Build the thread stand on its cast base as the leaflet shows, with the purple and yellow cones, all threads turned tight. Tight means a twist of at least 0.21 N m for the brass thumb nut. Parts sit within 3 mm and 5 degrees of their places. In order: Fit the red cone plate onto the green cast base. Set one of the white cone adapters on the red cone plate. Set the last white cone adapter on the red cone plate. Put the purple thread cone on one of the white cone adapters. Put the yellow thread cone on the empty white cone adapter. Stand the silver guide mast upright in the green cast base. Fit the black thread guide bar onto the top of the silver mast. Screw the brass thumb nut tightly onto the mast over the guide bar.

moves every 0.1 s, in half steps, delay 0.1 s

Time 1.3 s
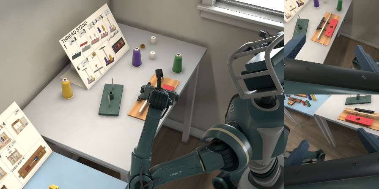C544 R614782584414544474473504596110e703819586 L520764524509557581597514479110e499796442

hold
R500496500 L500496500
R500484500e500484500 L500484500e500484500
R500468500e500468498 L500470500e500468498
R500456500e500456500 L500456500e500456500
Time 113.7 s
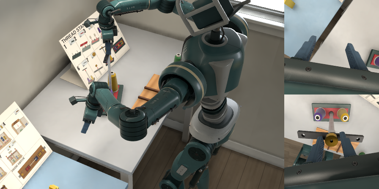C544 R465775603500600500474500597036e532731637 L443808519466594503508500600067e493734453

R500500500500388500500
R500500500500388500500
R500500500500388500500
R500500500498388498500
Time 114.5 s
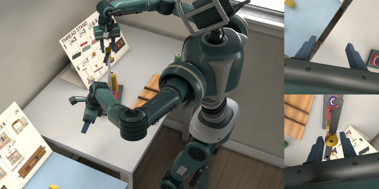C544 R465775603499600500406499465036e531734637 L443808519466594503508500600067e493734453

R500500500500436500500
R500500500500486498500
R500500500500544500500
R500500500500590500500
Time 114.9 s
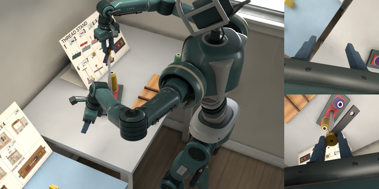C544 R465775603500600500423500436026e531734637 L443808519466594503508500600067e493734453

R500500500500610500500
R500500500500612500500
R500500500500612502500
R500500500500612502500
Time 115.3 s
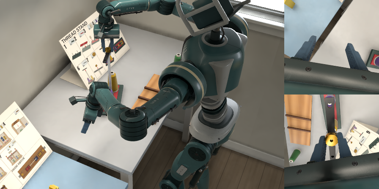C544 R465775603500600500401500511025e531733637 L443808519466594503508500600067e493734453

R498500500500612502500
R498500500500612502500
R498500500502614502500
R500500500502612500500
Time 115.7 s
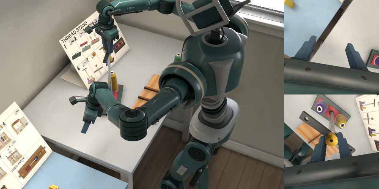C544 R465775603500600499441500581025e532732637 L443808519466594503508500600067e493734453

R500500502502612500500
R500500502502612500500
R500500502502612500500
R500500500502612500500e507484497
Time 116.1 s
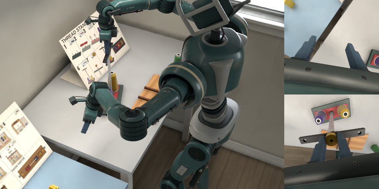C544 R465775603500600499520501598025e532731637 L443808519466594503508500600067e493734453

R500500500502614500500
R500500500502614500500
R500500500502612500500
R500500502502612500500
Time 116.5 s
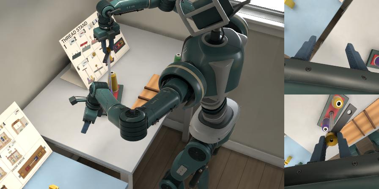C544 R465775603500600499587500550025e533728636 L443808519466594503508500600067e493734453

R500500500502612500500
R500500500502612502500
R500500500500612502500
R500500502500604502500
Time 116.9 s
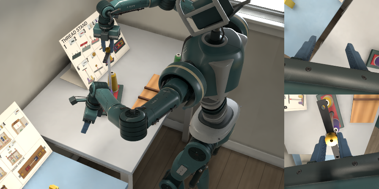C544 R465776603500600500595500470025e533726635 L443808519466594503508500600067e493734453

R498500502500566500500
R498500500500524500500
hold
hold
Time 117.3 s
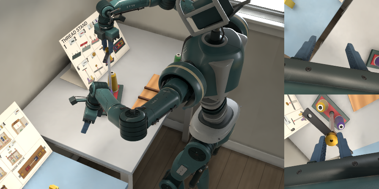C544 R465776603500600499576499435025e533725635 L443808519466594503508500600067e493734453

R500500500500498502511
R500500500500488502500
R500500500500450500500
R500500500500412498500
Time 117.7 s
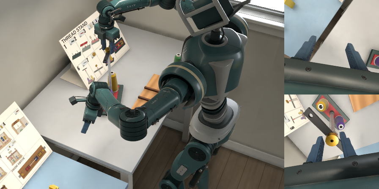C544 R465775603499600499581500441036e534725635 L443808519466594503508500600067e493734453

R500500500500392500500
R500502500500388500500
R500502502500388500500
R500500500500388500500
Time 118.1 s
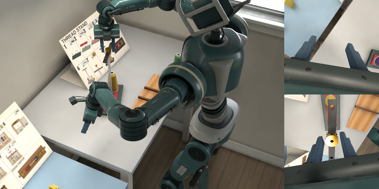C544 R465776603500600499599500516036e533727636 L443808519466594503508500600067e493734453

R500500500500388500500
R500500500500388500500
R500500500500388500500
R500500500500388500500
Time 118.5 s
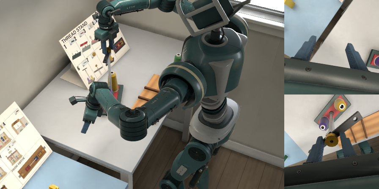C544 R465776603500600499554501584036e532729637 L443808519466594503508500600067e493734453

R500500500500388500500
R500500500500388500500
R500500500500388500500
R500500500500392498500
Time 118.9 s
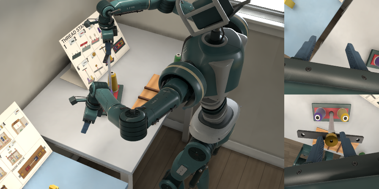C544 R465776603500600500474500597036e532731637 L443808519466594503508500600067e493734453

R500500500500418500500
R500502498500446500500
R500500500500460500500
R500500500500464500500
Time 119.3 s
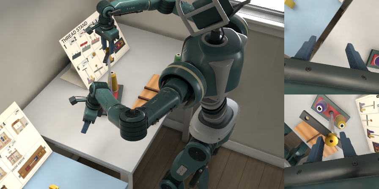C544 R465776603500600500427500569036e532732637 L443808519466594503508500600067e493734453

R500500500500464500500
R500500500500458500500
R500500500500434500500
R500500500500406498500
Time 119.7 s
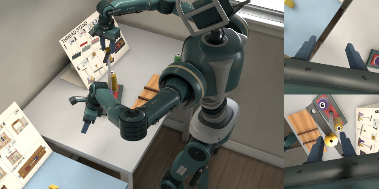C544 R465776603499600500409500542036e532733637 L443808519466594503508500600067e493734453

R500500500500392498500
R500500500500388500500
R500500500500386500500
R500500500500396500464
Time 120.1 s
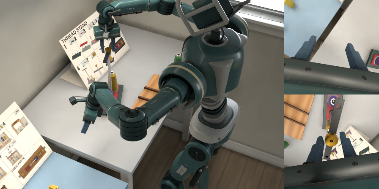C544 R465776603499600500406499465036e531734637 L443808519466594503508500600067e493734453

R500500500500436500500
R500500500500488500500
R500500500500546500500
R500500500500590500500
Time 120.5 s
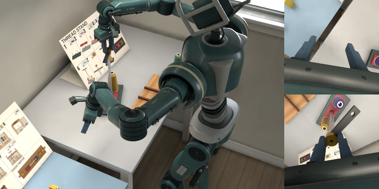C544 R465775603499600500422499437026e531734637 L443808519466594503508500600067e493734453

R500500500500608500500
R500500500500610500500
R500500500500612500500
R500500500500612500500
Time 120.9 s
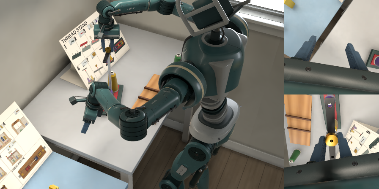C544 R465776603500600500401500511026e531734637 L443808519466594503508500600067e493734453

R500500500500614502500
R500500500500612502500
R500500500500612500500
R498500500500612500500
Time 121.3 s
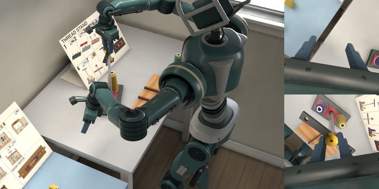C544 R465776603500600499441500581026e532733637 L443808519466594503508500600067e493734453

R498500500502612500500
R500500500502612500500
R500500500500612500500
R500500502500614500500
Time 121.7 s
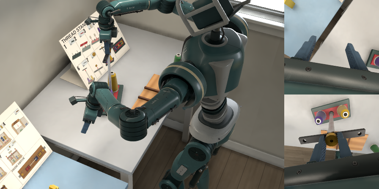C544 R465776603500600500520500598026e532731637 L443808519466594503508500600067e493734453

R500500500500614500500
R500500500502606500500e507484497
R500500500502580500500
R500500500500554500500
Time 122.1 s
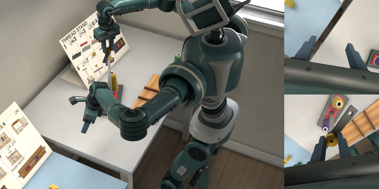C544 R465776603500600500584500554025e532729636 L443808519466594503508500600067e493734453

R500500500500540500500
R500500500500536500500
R500500500500536500500
R500500500500542500500
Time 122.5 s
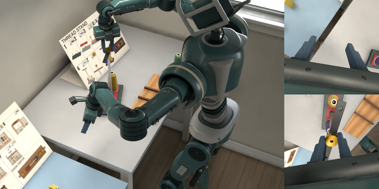C544 R465776603500600500597500526025e533728636 L443808519466594503508500600067e493734453

R500500500500568502500
R500500500502596502500
R498500500500610500500
R498500500500604500500
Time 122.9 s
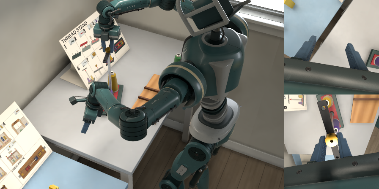C544 R465776603500600500595500469025e533727636 L443808519466594503508500600067e493734453

R500500500500564502500
R500500500500524502500
hold
hold
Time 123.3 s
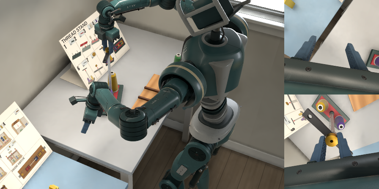C544 R465776603500600499576500435025e533725635 L443808519466594503508500600067e493734453

R500500500502498500511
R500500500502490500500
R500500500500452500500
R500500500498412500500
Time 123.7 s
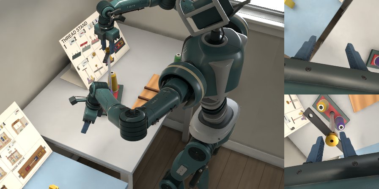C544 R465776603500600500581500441036e533725635 L443808519466594503508500600067e493734453

R500500500500392500500
R500500500500388500500
R500502500500388500500
R500500500500390500500
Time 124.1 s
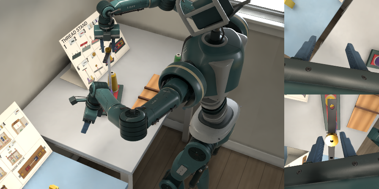C544 R465776603500600500599500516036e533727636 L443808519466594503508500600067e493734453

R500500500500390498500
R500500500500390498500
R500502500500388500500
R500500500500388500500
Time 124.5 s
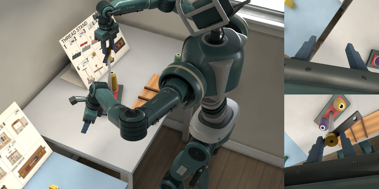C544 R465776603500600500556500583036e532730636 L443808519466594503508500600067e493734453

R500500500500390500500
R500500500500390500500
R500500500500388500500
R500500500500388498500
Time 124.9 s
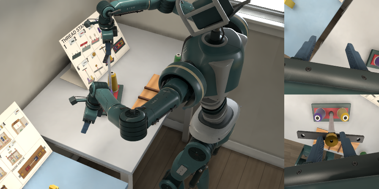C544 R465776603499600500476500597036e532731637 L443808519466594503508500600067e493734453

R500500500500390498500
R500500500498398500464
R500502500500438500500
R500500500500486500500
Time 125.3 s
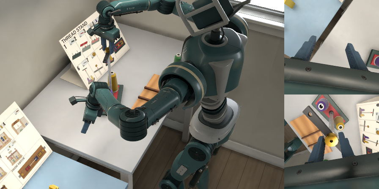C544 R465776603500600500416500554027e532733637 L443808519466594503508500600067e493734453

R500500500500538500500
R500500500500576500500
R500500500500592500500
R498500500500594502500
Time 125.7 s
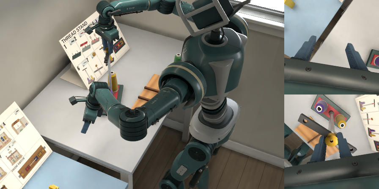C544 R465776603500600500439500579025e532732637 L443808519466594503508500600067e493734453

R498500500500596502500
R500500500500596502500
R500500500500594500500
R498500500500594500500
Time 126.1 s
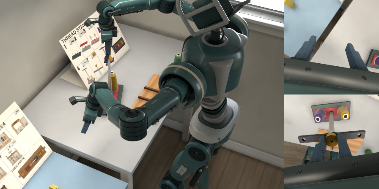C544 R465776603500600499505501600025e532731637 L443808519466594503508500600067e493734453

R498500500502596500500
R500500500502592502500
R500500500502572502500
R500500502500550500500
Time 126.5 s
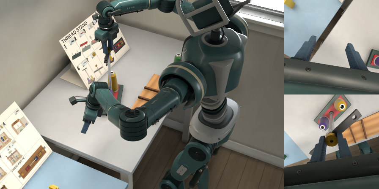C544 R465776603500600500567500575025e532730637 L443808519466594503508500600067e493734453

R498500502500540500500
R500500500500538500500
R500500500500538500500
R500500500500536500500
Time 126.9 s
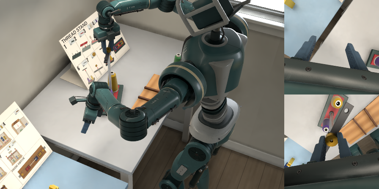C544 R465776603500600500586500552025e532729636 L443808519466594503508500600067e493734453

R500500500500528500500
R500500500500498500500
hold
hold
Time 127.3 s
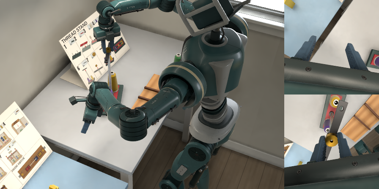C544 R465776603500600499590500544025e532729636 L443808519466594503508500600067e493734453

hold
hold
R500500500500498500535
hold
hold
